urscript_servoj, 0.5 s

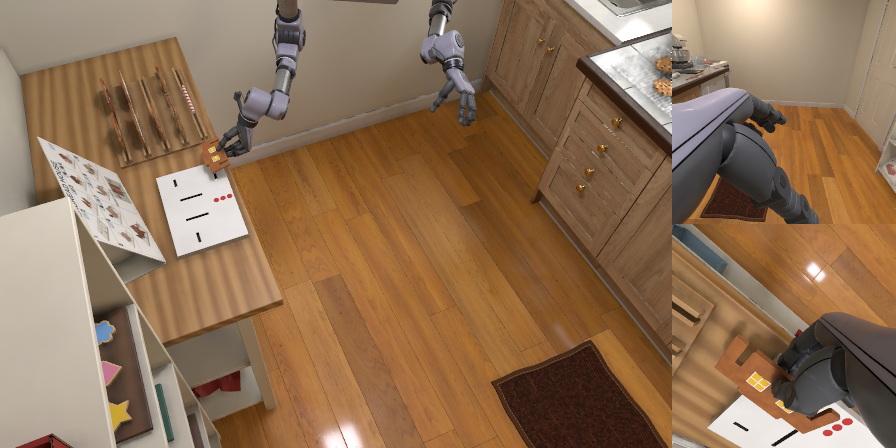R joints -13 2 100 -27 -71 -117, 362 -419 69, 50 -79 -36, -20 30 -93, 1, tips 16 42 122, 22 59 125, 5 58 124, -12 43 55, -28 40 51. L joints -52 8 138 -35 -28 90, 297 301 244, 63 -29 -72, -63 -74 -25, 96, tips 15 12 123, 26 -105 124, 5 -106 125, -16 -106 122, -40 -102 103. Torso joints 713. Base. Camera 1584 131 1425, -58 -8 -81, -12 99 -1
servoj([-0.2351, 0.0338, 1.7508, -0.4626, -1.2393, -2.0338]) # right
rq_move(251) # right
set_thumb([0.016, 0.042, 0.122]) # right
set_index([0.022, 0.059, 0.125]) # right
set_middle([0.005, 0.058, 0.124]) # right
set_ring([-0.012, 0.043, 0.055]) # right
set_little([-0.028, 0.040, 0.051]) # right
servoj([-0.9074, 0.1386, 2.4075, -0.6144, -0.4882, 1.5781]) # left
rq_move(0) # left
set_thumb([0.015, 0.012, 0.123]) # left
set_index([0.026, -0.105, 0.124]) # left
set_middle([0.005, -0.106, 0.125]) # left
set_ring([-0.016, -0.106, 0.122]) # left
set_little([-0.040, -0.102, 0.103]) # left
set_torso([0.713])
set_base([0.000, 0.000, 0.0000])

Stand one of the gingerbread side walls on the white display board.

servoj([-0.2416, 0.0085, 1.9597, -0.4681, -1.4162, -2.1328]) # right
rq_move(255) # right
set_thumb([0.018, 0.056, 0.116]) # right
set_index([0.021, 0.049, 0.122]) # right
set_middle([0.005, 0.049, 0.120]) # right
set_base([0.000, 0.000, -0.0001])
